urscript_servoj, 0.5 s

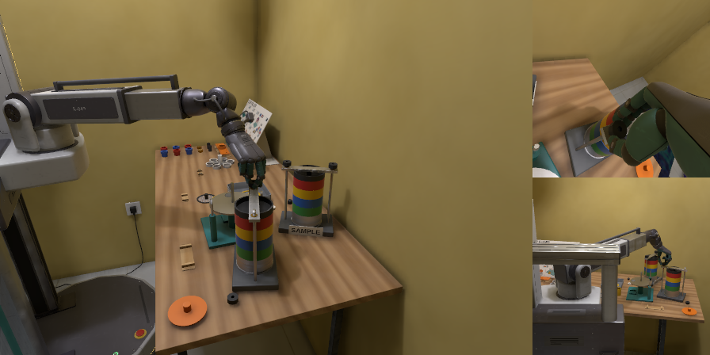R joints 43 94 148 -21 -64 37, 545 -533 1017, 0 1 -100, 24 -97 -1, 20, tips 15 30 121, 24 65 123, 6 66 122, -8 30 73, -16 31 63. Torso joints 672. Base. Camera 204 -1239 1376, 43 80 -40, 88 -47 0
servoj([0.7576, 1.6458, 0.148, -0.3641, -1.1167, 0.6438])
rq_move(201)
set_thumb([0.015, 0.030, 0.121])
set_index([0.024, 0.065, 0.123])
set_middle([0.006, 0.066, 0.122])
set_ring([-0.008, 0.030, 0.073])
set_little([-0.016, 0.031, 0.063])
set_torso([0.672])
set_base([0.000, 0.000, 0.0000])

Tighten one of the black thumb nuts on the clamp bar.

servoj([0.6654, 1.6347, 0.249, -0.6446, -1.7416, 1.6967])
rq_move(241)
set_thumb([0.015, 0.034, 0.120])
set_index([0.023, 0.062, 0.123])
set_middle([0.006, 0.063, 0.122])
set_ring([-0.008, 0.029, 0.070])
set_little([-0.016, 0.030, 0.059])
set_base([0.000, 0.000, 0.0003])
